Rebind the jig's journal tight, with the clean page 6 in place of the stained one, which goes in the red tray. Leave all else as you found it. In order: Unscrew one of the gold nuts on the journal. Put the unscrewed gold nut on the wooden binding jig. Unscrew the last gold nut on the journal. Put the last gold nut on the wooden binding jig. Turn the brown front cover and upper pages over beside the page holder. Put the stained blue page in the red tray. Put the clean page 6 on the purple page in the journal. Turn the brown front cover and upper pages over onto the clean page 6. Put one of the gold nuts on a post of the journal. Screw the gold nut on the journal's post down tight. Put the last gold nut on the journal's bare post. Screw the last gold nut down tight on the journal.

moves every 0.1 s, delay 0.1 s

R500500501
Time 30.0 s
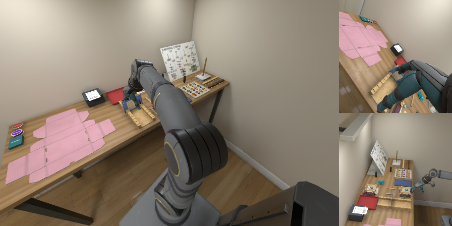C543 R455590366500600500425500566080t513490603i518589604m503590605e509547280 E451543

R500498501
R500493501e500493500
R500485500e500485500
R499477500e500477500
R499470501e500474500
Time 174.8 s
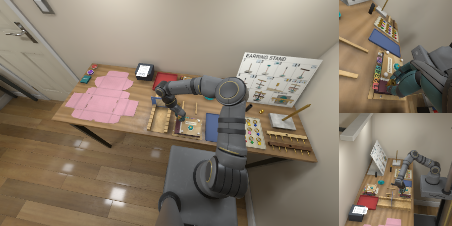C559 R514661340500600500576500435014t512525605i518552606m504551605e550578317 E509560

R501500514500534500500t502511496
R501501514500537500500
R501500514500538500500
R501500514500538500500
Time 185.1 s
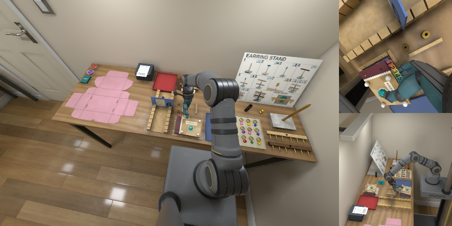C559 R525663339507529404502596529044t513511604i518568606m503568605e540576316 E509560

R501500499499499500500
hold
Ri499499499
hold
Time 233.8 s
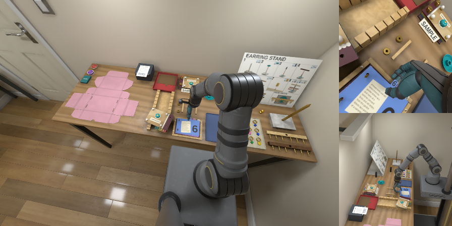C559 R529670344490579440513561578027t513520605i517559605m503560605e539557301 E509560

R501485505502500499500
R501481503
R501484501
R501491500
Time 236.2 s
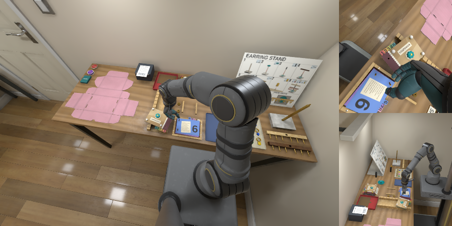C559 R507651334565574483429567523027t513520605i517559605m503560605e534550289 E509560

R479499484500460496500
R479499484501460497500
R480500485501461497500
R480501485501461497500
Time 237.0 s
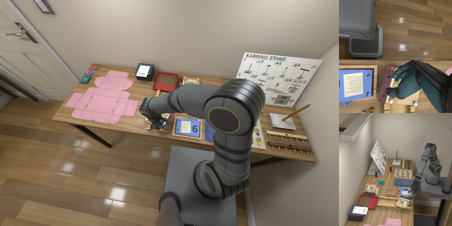C559 R491651324553568551447573457027t513520605i517559605m503560605e529549284 E509560

R482506486503460498500
R483506486503460499500
R484508487504462499500
R487517490509469497500
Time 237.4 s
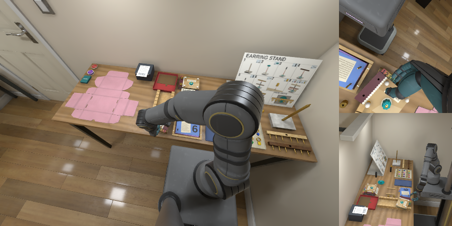C559 R485653321528565570470576442027t513520605i517559605m503560605e528548282 E509560

R491526492514478496500
R495529495516488496500
R498524497514495498500
R500515499509499499500
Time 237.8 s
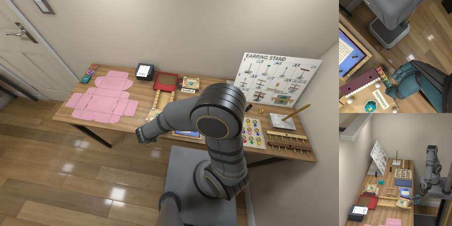C559 R481662319512551585488586450027t513520605i517559605m503560605e520551283 E509560

hold
hold
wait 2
R502503504
R503507508
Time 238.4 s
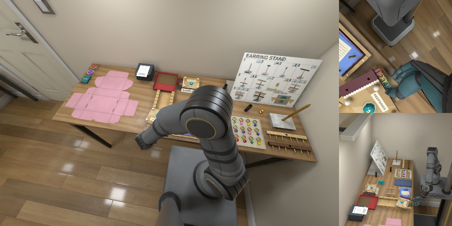C559 R481664319512548587488588453027t513520605i517559605m503560605e518552283 E509560

R504508513
R504506518
R505503522
R505501523
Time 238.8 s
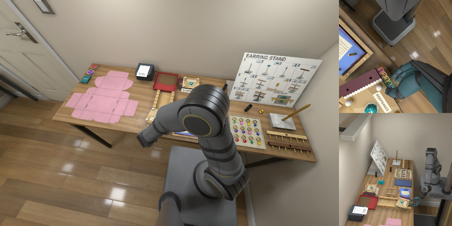C559 R482666322512548587488588453027t513520605i517559605m503560605e517554286 E509560

R504499521502500500500
R503498516504500500500
R502497509508500499500
R502497503511500498500
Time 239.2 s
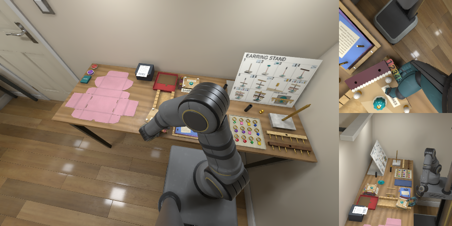C559 R483666329512546588488588455027t513520605i517559605m503560605e517555288 E509560

R501497500511500498500
R500497499509500499500
hold
hold
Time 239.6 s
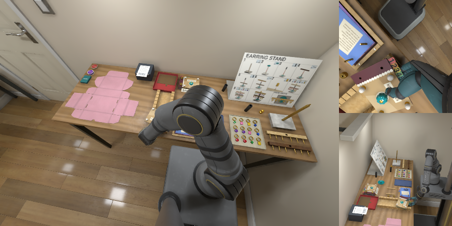C559 R483665330513536593490593465027t513520605i518560605m503560605e514556286 E509560

R501499500m501499500
hold
hold
R501499499504501500500t500503500
R501498499508501499500t501507498i500496499m500498499
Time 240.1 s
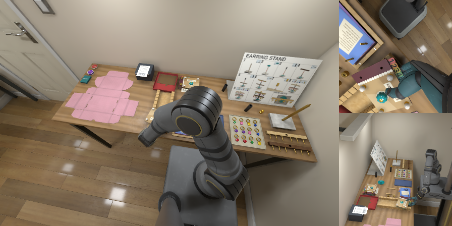C559 R483665330513534593490594467028t513519605i518560605m504560605e514556286 E509560

R501498498510501498500t501512498i500493499m500496499
R501498498510500498500t501513496i500492498m500495498
R501498498509500499500
R501497499507500499500t500507498i500494498m500497499
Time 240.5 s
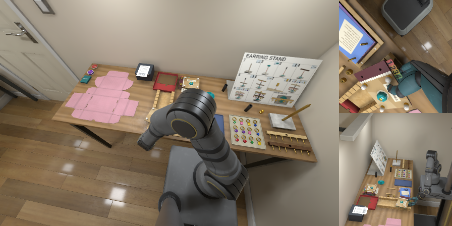C559 R483664330515524596492597477014t514530603i518555604m504557604e511557285 E509560

R501497499505500500500t500504499
Ri500495499m500498500
R501499500502500500500t500505499i500494499m500498500
Rt500506498m500498500
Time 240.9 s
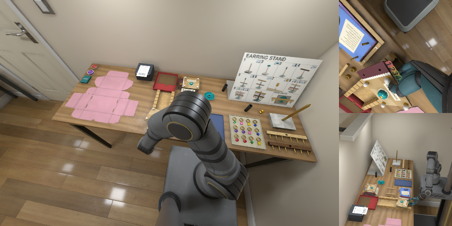C559 R483663329515517597492598484010t514531602i518554604m504555604e509558285 E509560

Rm500497500
Rt499492502i500501501m499500501
Rt499491502
Rt499490502m499500501
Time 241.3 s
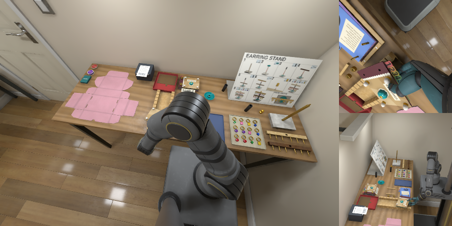C559 R483663329515516598493599484011t513530603i518554605m504555605e508558285 E509560

Rt500503500i500498500m500499500
Rt501514497i499493498m501496499
Rt502522493i499488496m501494497
Rt502519492i499488495m500494497
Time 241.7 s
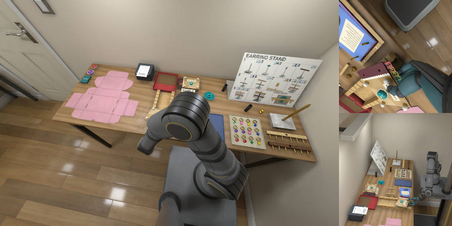C559 R483663329515516598493599484013t513528604i518553605m503554605e508558285 E509560

Rt502517493i500487495m500493497
Rt502516494m500493498
hold
Ri499488496
Rt502516493
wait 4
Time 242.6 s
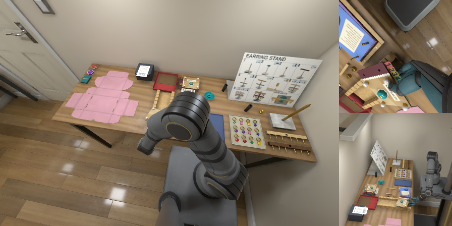C559 R483663329515517598493599484008t513531603i518552605m503553605e508558285 E509560

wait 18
Rt501516493
hold
Rt501516494
hold
hold
hold
hold
hold
hold
hold
hold
Rt502516493
hold
Rm500493497
hold
hold
hold
hold
hold
hold
hold
hold
hold
hold
hold
hold
hold
hold
R501498500503500499500
R501495500505500497500
R501489500508500496500
R502484501508502496500
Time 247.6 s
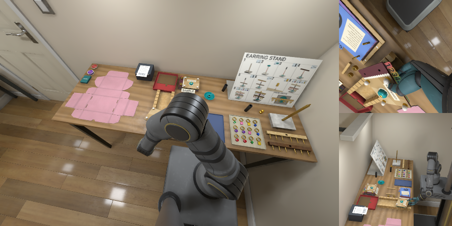C559 R483662329515512598495599489008t513531603i518552605m503553605e507559284 E509560

R505481505506509497500
R509482511504518498500
R513485517502527499500
R517488521501534500500
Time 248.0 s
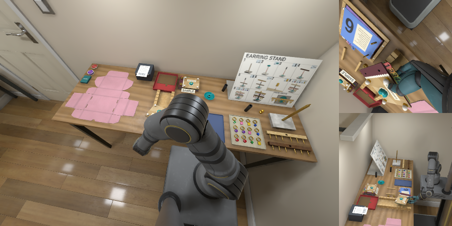C559 R485656331527506596497600495008t513531603i518552605m503553604e507558283 E509560

R519490523501538500500
R520490524500541500500m501494498
R520492523500541500500
R521492521500541500500t501516494
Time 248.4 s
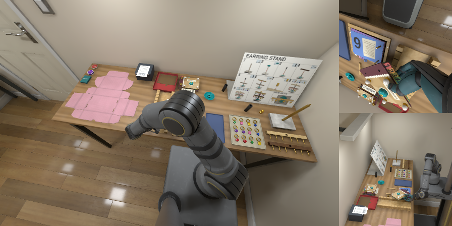C559 R492653338566505575496600497008t513531603i518552605m503553605e507562289 E509560

R521494519500541500500t501516493
R521495518500541500500
R521497516500541500500
R522497514500541499500
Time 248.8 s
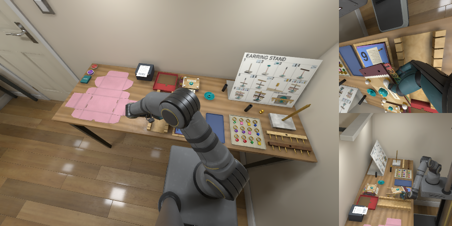C559 R501651344596506529494600499009t513531603i518552605m504553605e506572299 E509560

R522498512501541499500
R523499511501541499500
R523500510500541500500
R524501508500541500500
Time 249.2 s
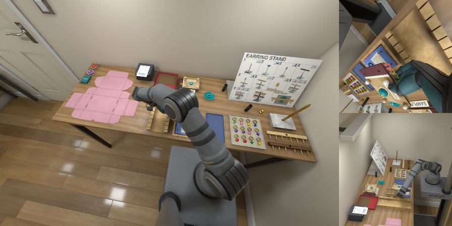C559 R507651345599505486495600502009t512531603i518552605m504553605e508579306 E509560

R524501506500541500500
R524503503500541499500
R524504500500541499500
R524505498500541499500
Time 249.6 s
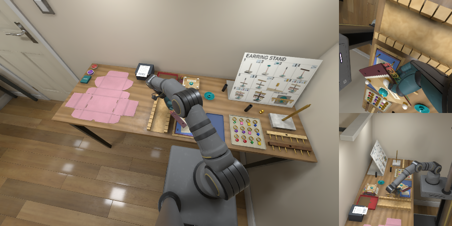C559 R515651346581505441497600504009t512531603i518552605m504553605e514587314 E509560

R524506495500541500500t502517493
R524507493500540500500
R523507492500538500500
R520507492500534500500
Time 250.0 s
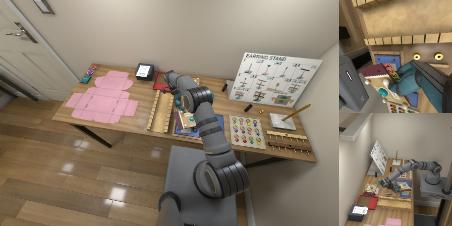C559 R522654343539505408499600505009t512531603i518552605m504553605e527589319 E509560

R517507493500528500500
R513509494500521500500
R509510496500513500500
R504511498
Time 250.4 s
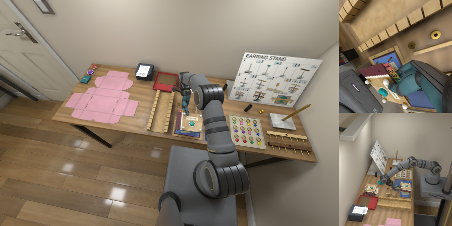C559 R525657340513505401501600505009t512531603i518552605m504553605e534587320 E509560

R502509499
hold
hold
hold
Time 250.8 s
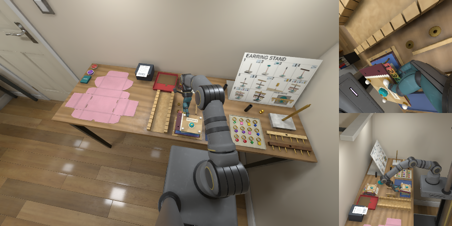C559 R526660340510505401501600505009t512531603i518552605m504553605e535589321 E509560

hold
Rt503517493
hold
hold
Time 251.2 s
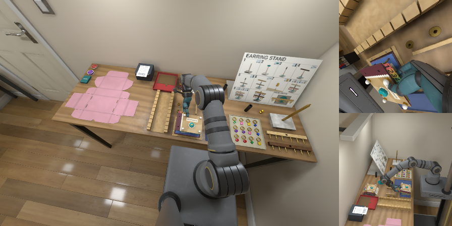C559 R526660340510505401501600505009t513531603i518552605m504553605e535589321 E509560

Rt502517493
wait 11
R500502499498500497500
R500506498497500495500
R500507498
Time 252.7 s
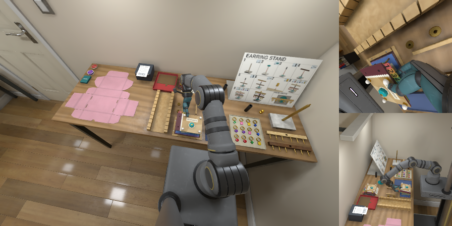C559 R526660340510505401501600505009t513531603i518552605m504553605e535589321 E509560

R500505499
R500504500
R500504500
R501504500
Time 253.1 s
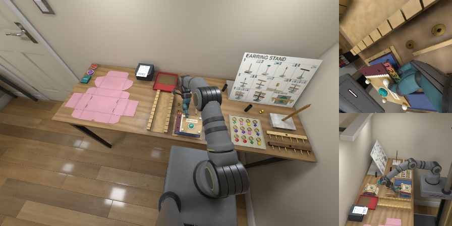C559 R526662340510502401505600502009t513531603i518552605m504553605e534592321 E509560

R501503500
R501503500
R501503500500500499500
R501503499502500499500
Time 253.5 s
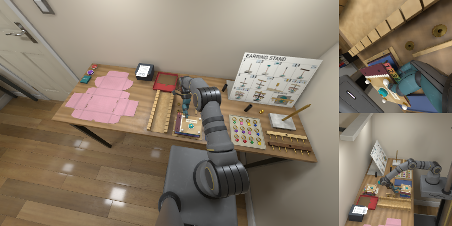C559 R526663340510502401505600503009t513531603i518552605m504553605e534593322 E509560

R501501499504500499500
R500500499506500499500
R500500500507500499500
hold
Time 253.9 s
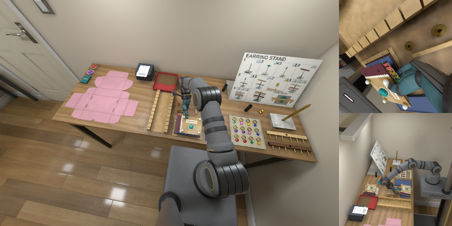C559 R526665340510505401506600506009t513531603i518552605m504553605e534591321 E509560

hold
hold
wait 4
Rt503517493
Rt502515495i500490497m500494498
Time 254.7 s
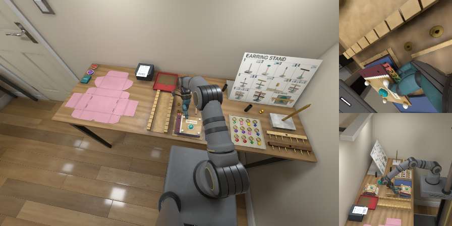C559 R525665340510510401507599511009t513531603i518552605m504553605e534589321 E509560

R501499499503500502500t501506498i500496499m500498499
R501500499507499504500t500499500i500501500m500501500
R500499498510499505500
R500499498511499503500t500499500i500502500m500502500
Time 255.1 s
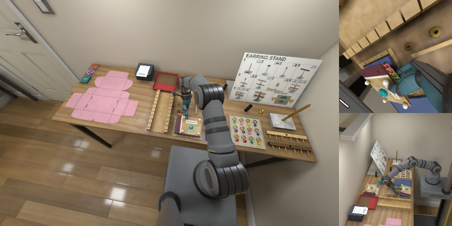C559 R525665340511516402504599517012t512529604i518553605m504553605e534585319 E509560

R500498499511500502500t500499500i500502500m500503500
R500498499510500501500t500495500i500505500m500506500
R500498500509501501500t500488500i500511500m500513500
R500498502509503502500t500485500i500513500m500518500
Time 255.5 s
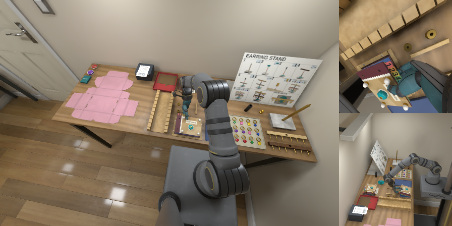C559 R525665339510528405502596529020t512524604i518558605m504557604e535578316 E509560

R501498503510506502500t500488500i500509500m500519500
R501498503511509502500t500492500m500515500
R502498502511511502500m499512500
R502498503512513502500i500501501m499511501
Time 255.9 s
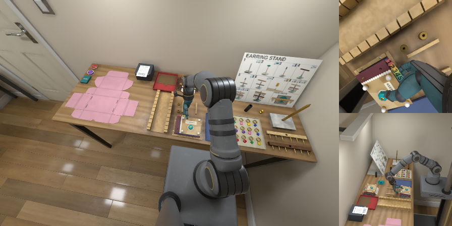C559 R525665340502540408503592540044t512512604i518567605m504570604e536572313 E509560

R502498503513513502500
R502498502514513501500i499500500m500500501
R502499502515509500500m500491501
R502501501516505499500m500490501
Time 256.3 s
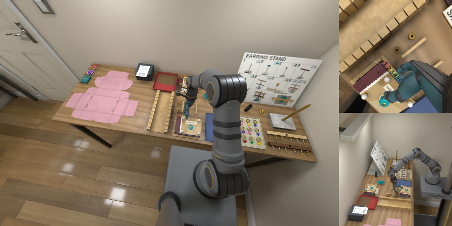C559 R525665341488554417509584553048t512511604i517568605m503575605e539565308 E509560

R501503501518501498500i500499500
R501504500519500497500
R501505500520500497500
R501505499519500497500m501498499
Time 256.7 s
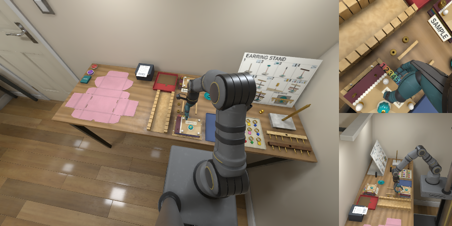C559 R525667342489571430512570570044t512511604i517568605m503568606e538559302 E509560

R500505499516500498500
R500505500512500498500
R501504502507500499500
R501502505
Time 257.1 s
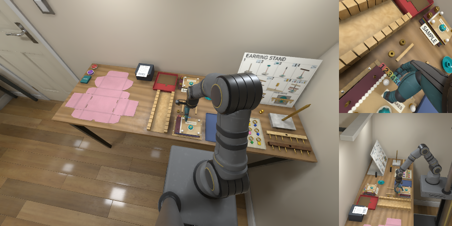C559 R525669343491581443513558580044t512511604i517567605m504567605e536556298 E509560

R502497506
R501493506m499500500
R502486505
R501480504m500501500
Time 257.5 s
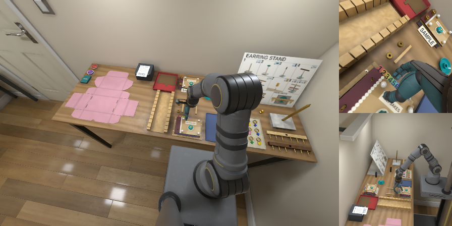C559 R525668344491582443513557581043t512511604i517567605m504567605e536556298 E509560

R501482502
hold
hold
hold
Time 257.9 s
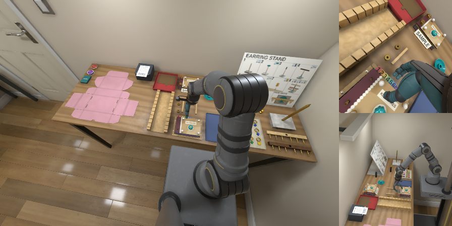C559 R526663345491582443513557581044t512511604i517567605m504568605e537554295 E509560

R501492501t501502500i500498500m500499500
R500485501501498500500i500499500m499500500
R499484502503490500500t501509500i500494500m500497500
R496489502505481501500t500503500i500497500m500496500
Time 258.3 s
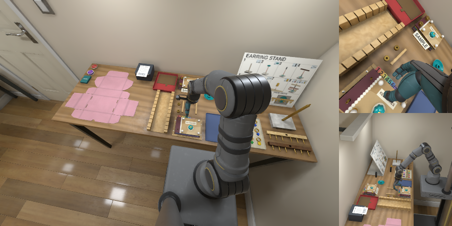C559 R525659345492583444511556582040t513514604i517566605m503567605e537552293 E509560

R494494504507471501500t500507500i500495500m500497500
R493498505508466501500t500499500i501500500
R493500506508463502500i500501500
R493501505508463503500
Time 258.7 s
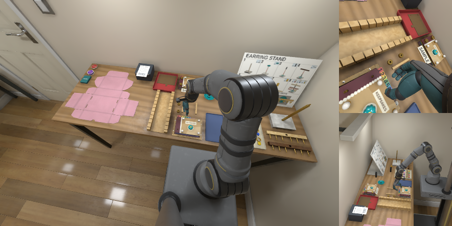C559 R524658347508587451484550585033t513517604i518562605m503564605e538551292 E509560

R493500505508463504500i500501500
R493500505508463505500
R494500505508462505500
R494501505507462506500
